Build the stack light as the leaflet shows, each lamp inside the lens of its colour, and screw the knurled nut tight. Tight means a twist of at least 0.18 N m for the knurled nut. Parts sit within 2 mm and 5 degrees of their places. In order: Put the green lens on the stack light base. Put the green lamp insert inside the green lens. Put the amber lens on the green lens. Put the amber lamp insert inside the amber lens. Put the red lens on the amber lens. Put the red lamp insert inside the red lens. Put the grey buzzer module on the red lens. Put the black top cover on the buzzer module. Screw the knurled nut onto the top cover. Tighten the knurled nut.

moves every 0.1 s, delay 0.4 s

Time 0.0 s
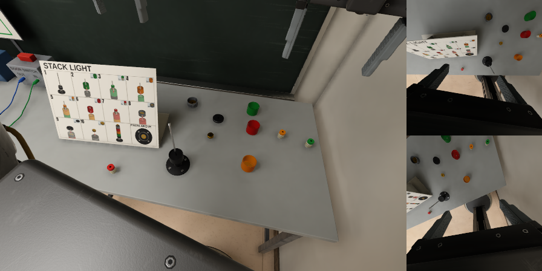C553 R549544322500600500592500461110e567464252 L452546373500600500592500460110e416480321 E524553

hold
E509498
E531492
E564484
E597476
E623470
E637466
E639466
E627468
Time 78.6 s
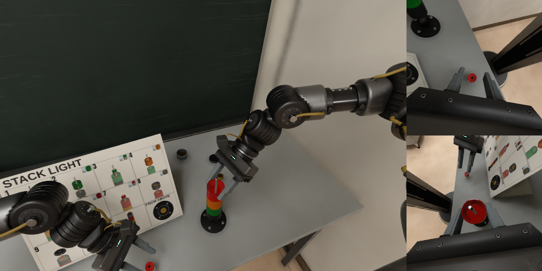C541 R507618327446577465445500584049e604546339 L464648290563577486479500402044e367585270 E483541

R500502500500510500500
hold
R500500500500501500500
hold
hold
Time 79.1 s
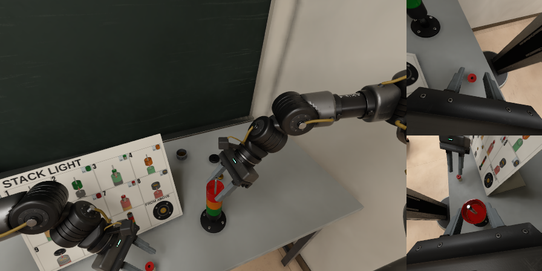C541 R506619328440577478466500594049e608549336 L464648290563577486479500402044e367585270 E483541

R500500500500500500517
hold
hold
hold
hold
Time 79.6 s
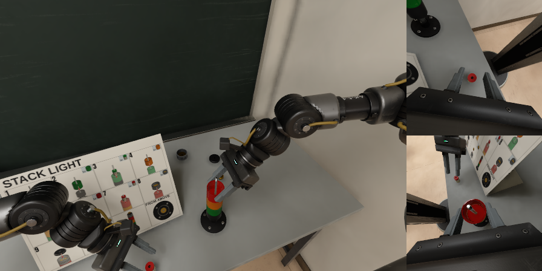C541 R507619328439577479468500595049e609549336 L464648290563577486479500402044e367585270 E483541

hold
R508496503
R518492507e515493489
R526490514500501500500e524491485
R528492521500503500500e523493484
R516500532500507500500
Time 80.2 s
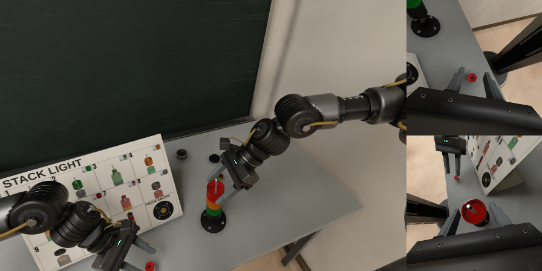C541 R508619328439577479467500595066e610549335 L464648290563577486479500402044e368585270 E483541

R501511540500510500500
R490518549500512500500
R485522553500514500500
R481522552500515500500
R478523550500516500500e471512518
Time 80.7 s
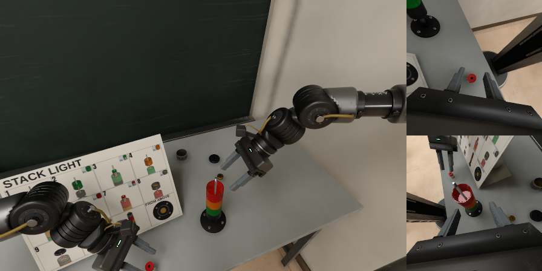C541 R516618341437576485476500597066e616547331 L464648291563577487479500402044e367586270 E483541

R472522547501516500500e466511519
R467523545501516500500
R462523542501516500500
R461523540501515500500
R461523539501515500500
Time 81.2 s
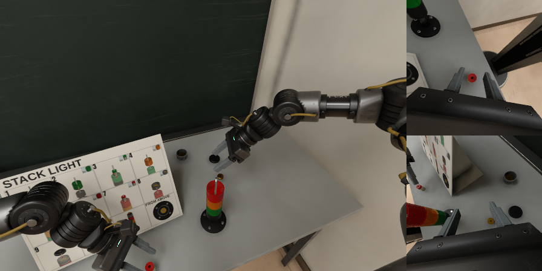C541 R506629367436576500501501600066e603554339 L464648290563577487479500402044e367586270 E483541

R462522538500515500500
R463521536500515500500e450517509
R466519533501513500500e452514506
R472515528501511500500
R478512521501509500500
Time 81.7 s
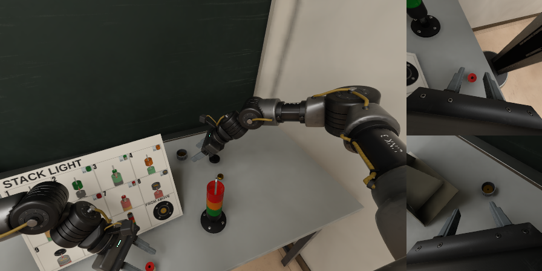C541 R487641388438577517527501596066e580564346 L464648290563577486479500402044e367586270 E483541

R485508514501507500500
R491505509501504500500
R496502504
hold
hold
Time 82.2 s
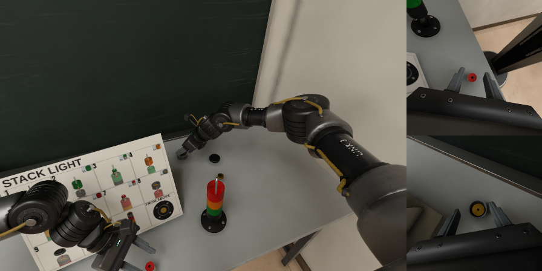C541 R473648401442577528544500590066e561570347 L464647290563577486479500402044e367585270 E483541

R500500500
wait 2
L500506500
L501513500
L501517499
L500516500
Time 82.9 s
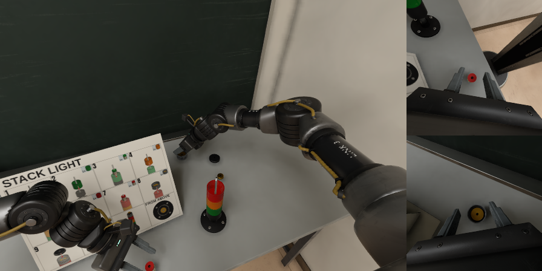C541 R472649402442576529545500589066e559571347 L464647290563577486479500402044e367585270 E483541

L500512500
L500507500
L500503500
hold
hold
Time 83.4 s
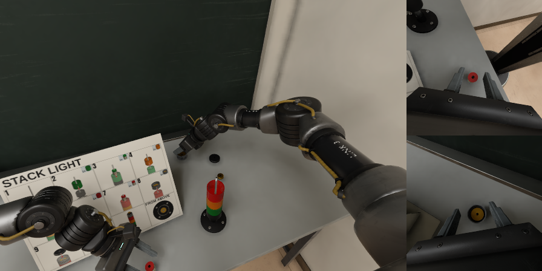C541 R472649402442576529545500589066e559571347 L464654290563577486479500402044e369590269 E483541

L500500500500500500493
hold
hold
L500500499501500500493
hold
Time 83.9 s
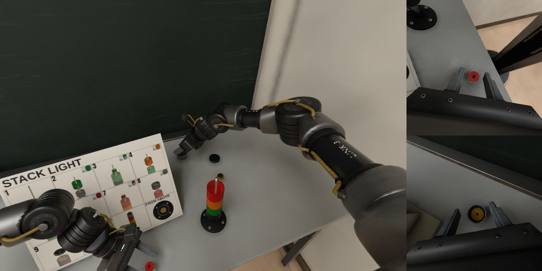C541 R472649402442576529545500589066e559571347 L464655290563577486479500402042e369590269 E483541

L500500500500499500493
hold
L500500500500500500493
hold
L500500500500500500493
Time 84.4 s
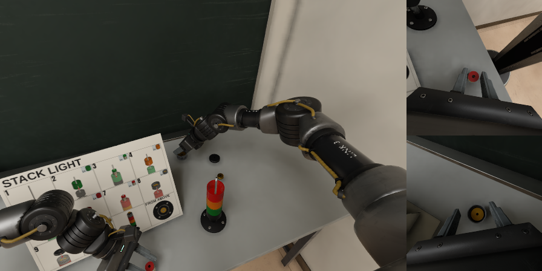C541 R472649402442576529545500589066e559571347 L464655290563577487479500402024e369590269 E483541

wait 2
L500490500
L501478500
L506464504
L511455508
L519452515
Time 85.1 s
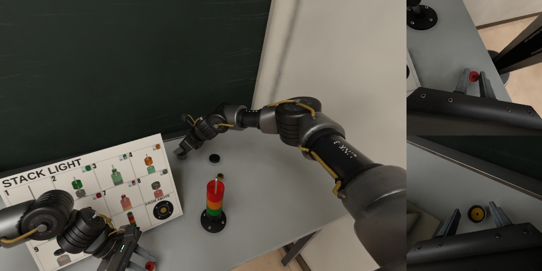C541 R472649402442576529545500589066e559571347 L464655290563577487480500402023e368590269 E483541

L525454519e518470531
L529456522
L530457523
L530457523
L530456523
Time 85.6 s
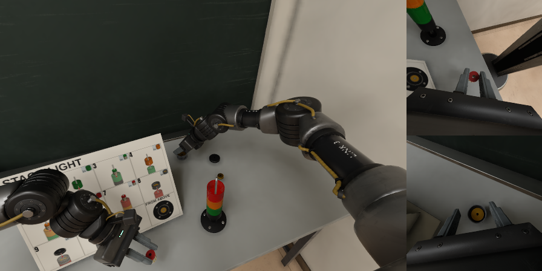C541 R472649402442576529545500589066e559571347 L470635295563577487480501402023e372577279 E483541

L529457523
L529458523
L531457524
L531458524
L532465524
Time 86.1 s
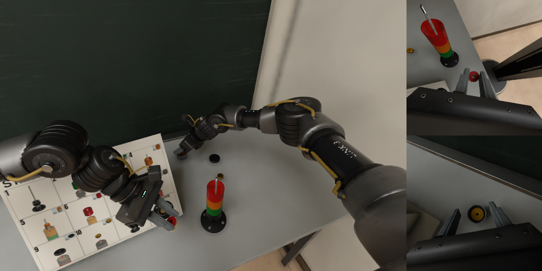C541 R472649402442576529545500589066e559571347 L485613307563577487480500402023e386562293 E483541

L531475524
L528484522e532481510
L523492518
L516497513
L510499508
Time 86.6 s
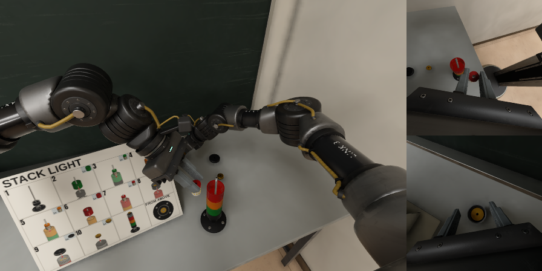C541 R472649402442576529545500589066e559571347 L500593319563577487479500402023e403548303 E483541

hold
L501500501
hold
hold
L501507501
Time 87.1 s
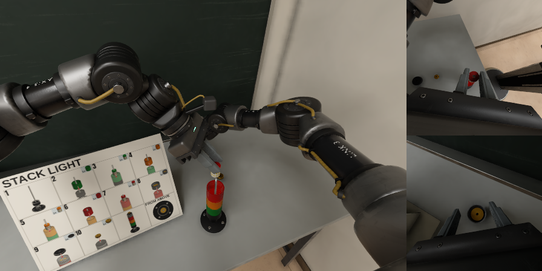C541 R472649402442576529545500589066e559571347 L509590327563577487479500402023e412544305 E483541

L501514502
L501517502
L501517501
L501516500
L500518500
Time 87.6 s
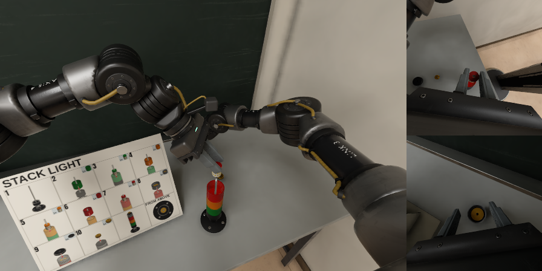C541 R472649402442576529545500589066e559571347 L510592328563577487480500402023e412546306 E483541

L500523500
L500529500
L500528500
L500522500
L500515500500500500500
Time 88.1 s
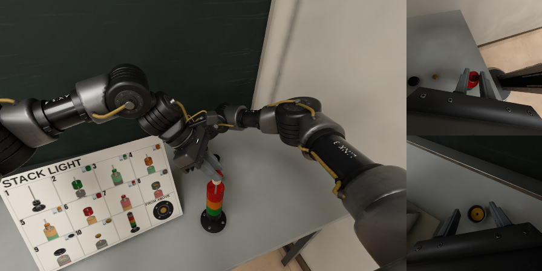C541 R472649402442576529545500589066e559571347 L510602328563577487479500402023e413552306 E483541

L500510499
hold
hold
hold
L500500500500500500517
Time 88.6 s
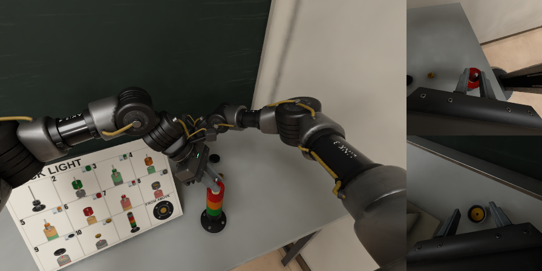C541 R472649402442576529545500589066e559571347 L510613328563577487479500402023e413559306 E483541

hold
hold
hold
hold
hold
hold
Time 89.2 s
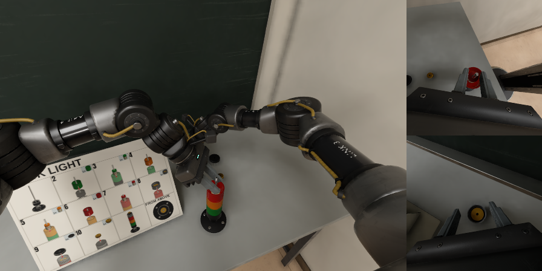C541 R472649402442576529545500589066e559571347 L510613328563577487479500402038e413560306 E483541

hold
L492496501
L483492503
L473488506
L469487505
L470489496
L473494485e471496489
L472496473e465498485
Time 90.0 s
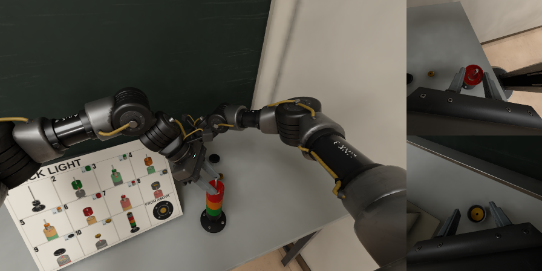C541 R472649402442576529545500589066e559571347 L506611329563577487479500402040e408558304 E483541

L469497465
L467497460
L466497459
L469498462499501500500
L473499467
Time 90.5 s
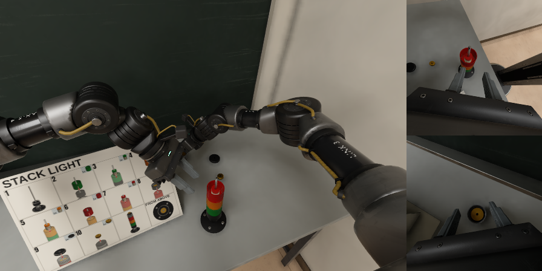C541 R472649402442576529545500589066e559571347 L490607322563577487480501402040e391556297 E483541

L479499473
L483499478
L488499485
L493499491
L497499496
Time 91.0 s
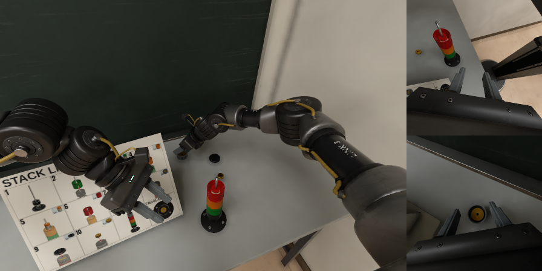C541 R472648402442576529545500589066e559571347 L475606303563577487479500402040e374558285 E483541

hold
L500500500
hold
hold
R500507500
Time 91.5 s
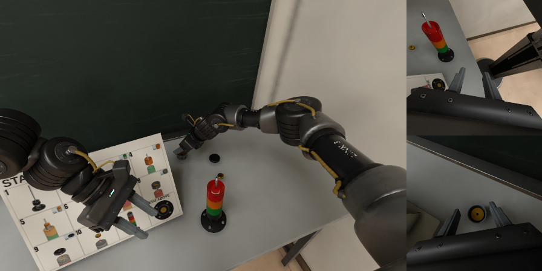C541 R472648402442576529545500589066e559571347 L471605297563577486479500402040e371558282 E483541

R501516500
R501521500
R501521500
R500516500
R500510499
R500504500500501500500
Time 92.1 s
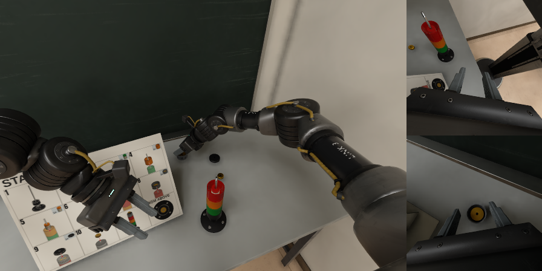C541 R473653402442577529545500589066e558574347 L471605297563577486479500402040e371558282 E483541

hold
hold
R500500500500500500493
hold
hold
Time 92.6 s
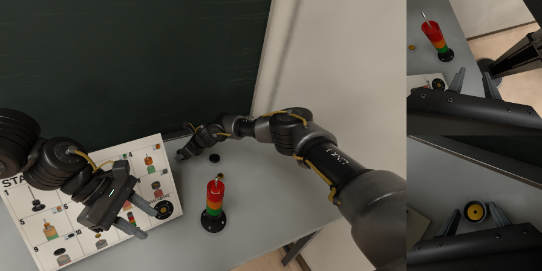C541 R472658402443576529545500589066e556578346 L471605297563577486479500402040e371558282 E483541

R500500500500500500493
hold
R500500499500500500493
hold
R501500500500500500493
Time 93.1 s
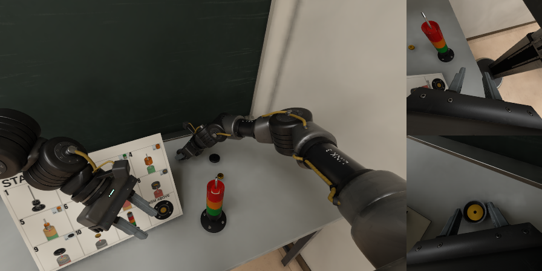C541 R472659402443577529546500589052e556578346 L471605297563577486479500402040e371558282 E483541

hold
R500500500500500500493
hold
hold
R500489500
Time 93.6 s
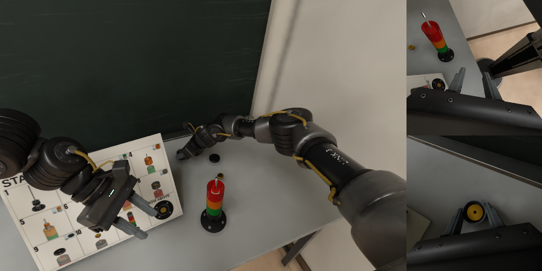C541 R473659402443577529546500589049e556578346 L471605297563577486479500402040e371558282 E483541

R501477498500499500500e508482504
R504463492500496500500e517471506
R507456483500493500500
R512454472500488500500
R515457463500484500500
R518460458499482500500
R518462456499481500500e534470497
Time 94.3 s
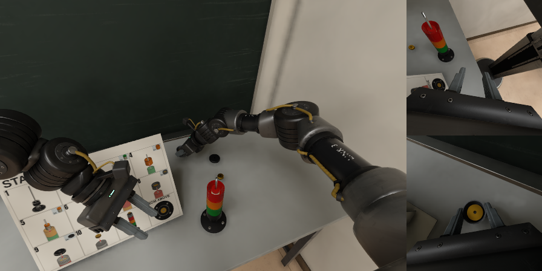C541 R474649400442576528543500590049e563569348 L471606297563577486479500402040e371559281 E483541

R518461456499481500500
R518461456499481500500
R519461456499481500500
R519462456500481500500
R519461456500481500500e522474490
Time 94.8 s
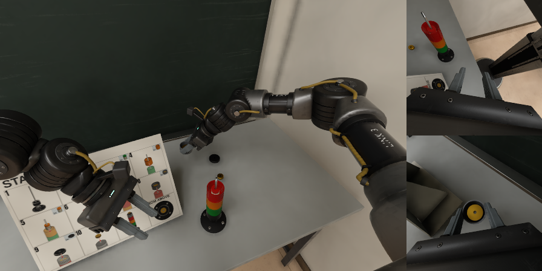C541 R482627380436576511516499599049e581553347 L471606297563577486479500402040e370558281 E483541

R519462456499481500500e520472489
R520463454499481500500
R521467453499481499500
R522473453499481499500
R521481455499482500500
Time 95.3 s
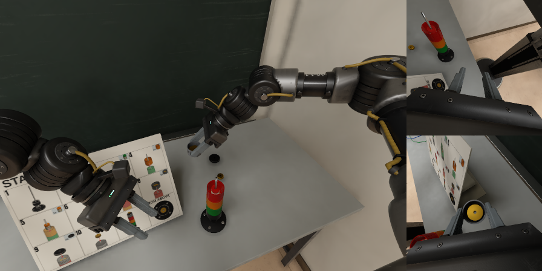C541 R492608358436576490484499599049e595541342 L471606297563577486479500402040e370559281 E483541

R518489462499485500500
R515494469500489500500e510493492
R510498478500492500500
R506499486500495500500
R502500494
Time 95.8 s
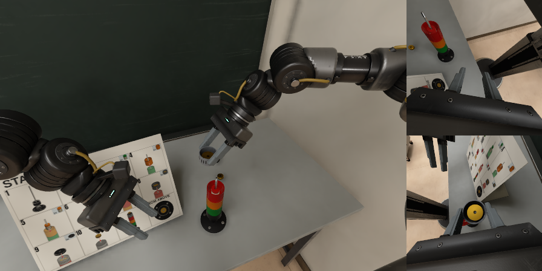C541 R503594336443577471454500589049e604534336 L471606297563577486479500402040e370559282 E483541

R501500498
hold
R500500500
hold
R499504499
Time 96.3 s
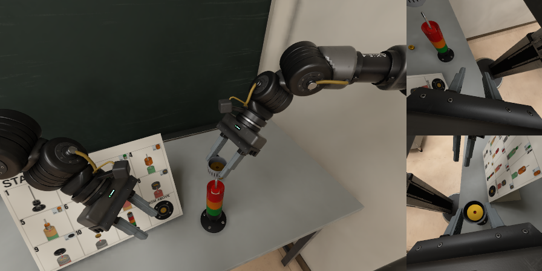C541 R507593328446577465446500584049e606532335 L471605297563577486479500402040e370558282 E483541

R499511499
R500516499
R500516499
R500516499
R500516499
R500518500
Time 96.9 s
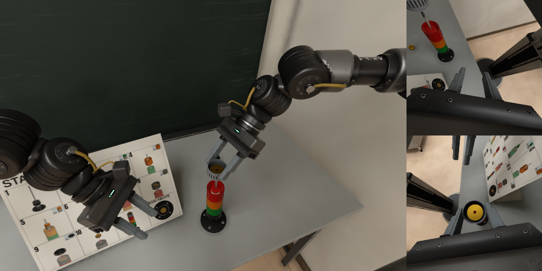C541 R507597327446577465446500584049e606534336 L471606297563577486479500402040e371558282 E483541

R500519500
R500517500
R500512500
R500507500
hold
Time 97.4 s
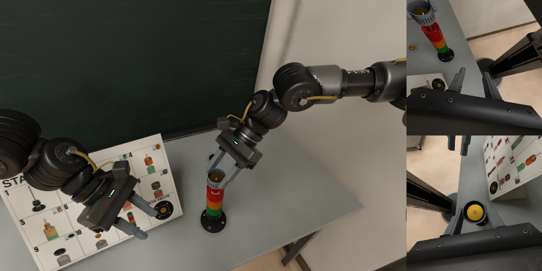C541 R507606327446577465446500584049e605540337 L471606297563577486479500402040e371558282 E483541

hold
hold
R500500500
R500501500499501500500
R500502500499506500500
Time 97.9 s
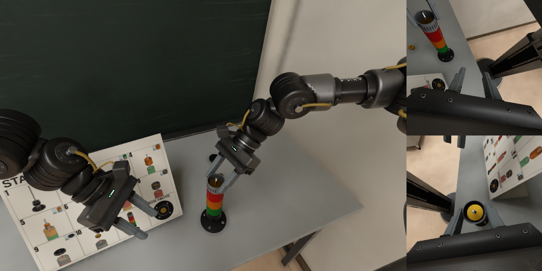C541 R507610327446577465446500584049e605542338 L471606297563577486479500402040e371558282 E483541

R500503500500513500500
R500503500500516500500e512503494
R500502500500516501500
R500501500500510501500
R500501500500504500500
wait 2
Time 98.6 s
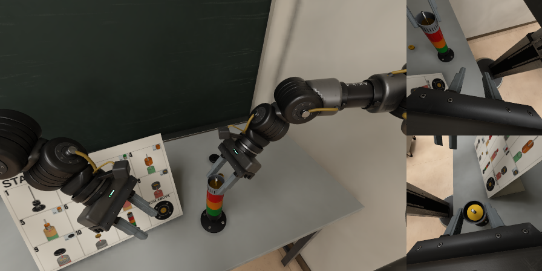C541 R506611327441577475461501592049e609544335 L471606297563577486479500402040e370558282 E483541

hold
R500500500500500500517
hold
hold
hold
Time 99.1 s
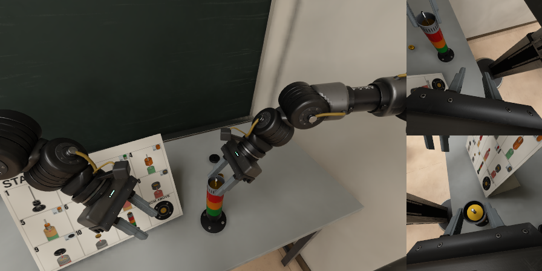C541 R507611327439577479467500594049e610544335 L471606297563577486479500402040e371559282 E483541

hold
hold
hold
hold
R509496502
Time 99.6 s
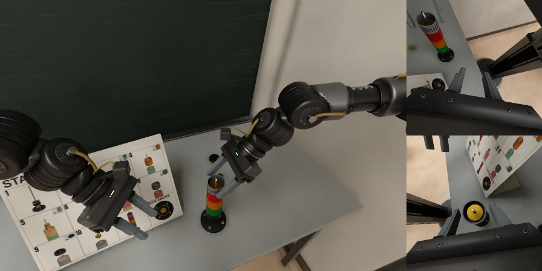C541 R506611327439576479467500594066e610544335 L471606297563577486479500402040e370558282 E483541

R519492507
R527491514500501500500
R528495520500503500500
R518507529500505500500
R505520537500508500500e499507502
R496530544500510500500
R493533548500511500500
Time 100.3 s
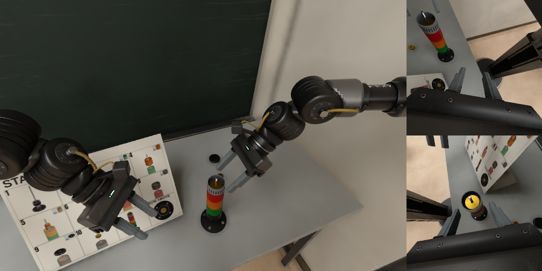C541 R516609333439576480469500595066e618544330 L471606297563577486479500402040e370559282 E483541

R493535549501511499500
R494535548501512500500
R494534548501512500500
R494534549501512500500e477517514
R493534549501512500500
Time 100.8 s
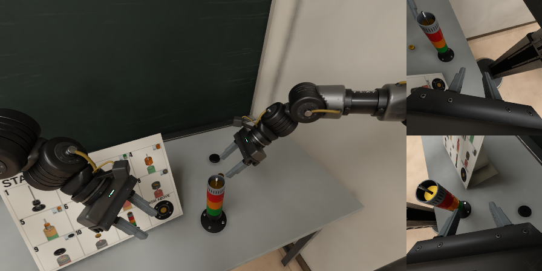C541 R515622355437577490485501599066e613550334 L471605297563577486479500402040e371558281 E483541

R493535549501512500503
R493534547500512500500
R494530543500511500500
R495524535501509500500
R496519528501507500500
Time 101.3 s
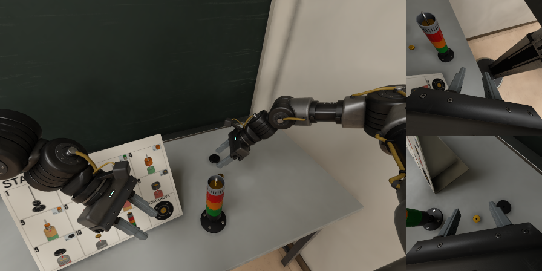C541 R512641380436577503505500600066e601561340 L471606297563577486479500402040e371559282 E483541

R497513519501505500500
R498508511501504500500
R499503505
R500501502500501500500
hold
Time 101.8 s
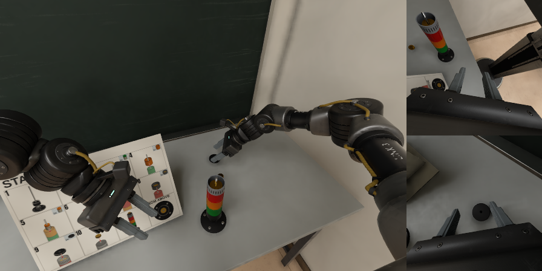C541 R510653397437577512518500598069e589570343 L471606297563577486479500402040e371559281 E483541

hold
hold
R500506500
R500512500
R500515500
R500513501
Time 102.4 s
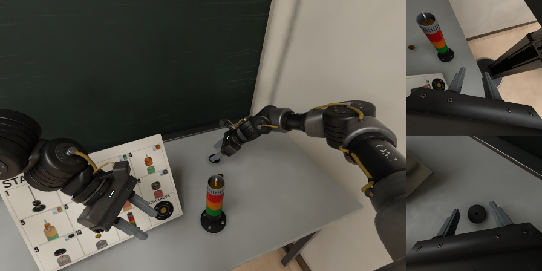C541 R509654398437577513521500598069e588571344 L471606297563577486479500402040e371559281 E483541

R500511500
R500507500
hold
hold
R500500500500500500493
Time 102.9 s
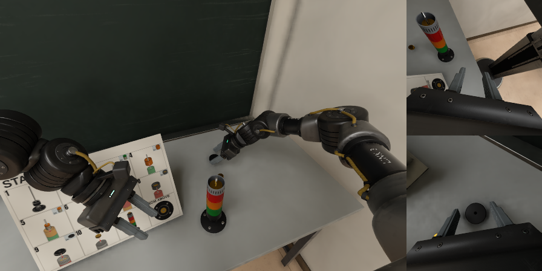C541 R509660398437577513520500598069e585575343 L471606297563577486479500402040e371559281 E483541

hold
hold
R500500499500500500493
hold
R500499500500500500493
hold
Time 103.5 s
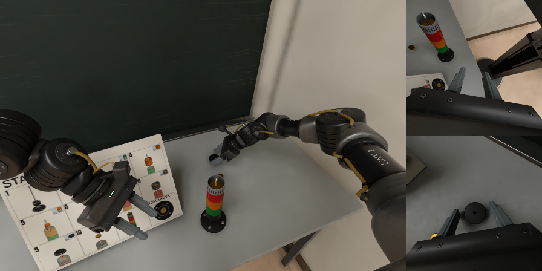C541 R509661398437577513520500598062e585576343 L471606297563577486479500402040e371559282 E483541

R500500500500500500493
hold
R500500500500500500493
hold
hold
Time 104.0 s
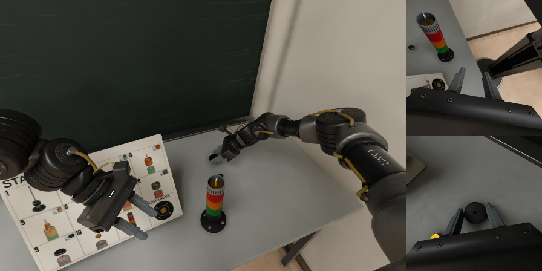C541 R509661398437577513520500598050e585576343 L471606297563577486479500402040e371559282 E483541

R500490499e503490502
R500479498
R500465493500498500500
R499458486500495500500
R498456475500491500500
R497458465500488500500
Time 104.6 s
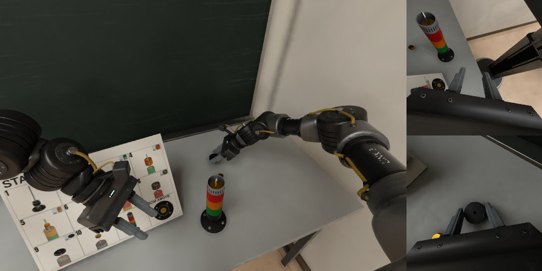C541 R509657398437576513521500598049e587572343 L471606297563577486479500402040e371558281 E483541

R497460460500487500500
R498460458499486500500e517471494
R498461457499485500500
R497462458499485500500
R497461457499485500500
